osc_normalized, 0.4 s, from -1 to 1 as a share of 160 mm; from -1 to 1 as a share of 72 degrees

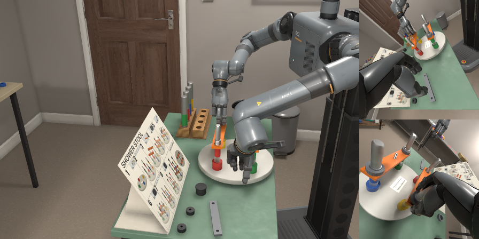R 424 -88 167, 1 -1 -100, 31 95 -1, 45, tips 17 16 123, 26 77 125, 6 77 124, -13 41 66. L 486 399 232, 0 0 -100, 0 100 0, 49, tips 17 -14 123, 27 -79 125, 6 -79 125, -13 -40 67. Base. Camera 800 1314 916, -12 -88 -46, -99 15 -3

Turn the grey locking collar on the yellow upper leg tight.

[0.006, -0.006, 0.004, -0.001, -0.008, 0.650, 0.06, 0.000, 0.000, 0.000, 0.000, 0.000, 0.000, 0.000, 0.000, 0.000, 0.000, 0.000, 0.000, 0.000, 0.000, 0.000, 0.000, 0.000, 0.000, -0.02, 0.000, 0.000, 0.000, 0.000, 0.000, 0.000, 0.000, 0.000, 0.000, 0.000, 0.000, 0.000, 0.000, 0.000, 0.000]
